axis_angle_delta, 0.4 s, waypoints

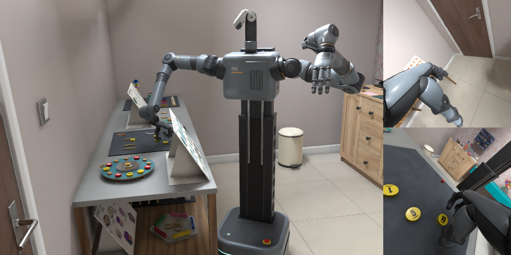R 141 -514 37, 1 0 -100, -71 70 0, 25, tips 17 17 108, 27 75 109, 6 44 74, -13 40 66. L 476 374 451, 0 0 -100, -100 0 0, 96, tips 17 13 122, 29 -106 123, 6 -107 125, -18 -107 121. Base. Camera 1896 460 736, -87 -39 -30, -39 92 -5

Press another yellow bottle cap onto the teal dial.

right position: -0.1 0.0 -0.2; rotation: 0.03 0.21 0.98 1.2; gripper: 2.6; thumb: 0.0 0.0 0.0; index: 0.0 0.0 0.0; middle: 0.0 0.0 0.0; ring: 0.0 0.0 -0.1
left position: 0.0 0.0 0.0
base: 0.0 0.0 0.0
